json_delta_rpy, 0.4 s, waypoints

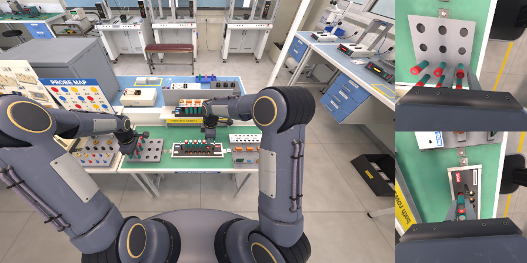R 503 -59 87, 0 0 -100, -100 0 0, 17. L 435 313 62, 0 0 -100, -100 0 0, 30. Base. Head 0 50. Camera 50 1 696, 64 0 -77, 0 -100 0

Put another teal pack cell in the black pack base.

{"right": {"position": {"x": -0.1, "y": -0.5, "z": -12.9}, "rotation": {"roll": 0.0, "pitch": -0.1, "yaw": 0.0}, "grip": 0.00}, "left": {"position": {"x": 0.1, "y": -0.5, "z": 0.6}}, "base": {"forward": 0.1, "left": -0.2, "turn_left": 0.0}}
